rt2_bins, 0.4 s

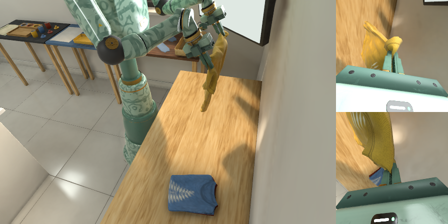R 497 -158 504, 50 -1 -87, 87 0 50, 3. L 495 130 501, 49 0 -87, 87 0 49, 5. Base. Camera 634 -915 1015, -30 64 -71, 94 34 -9

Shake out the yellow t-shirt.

0 129 128 128 129 128 129 250 127 128 128 129 128 127 248 128 128 128
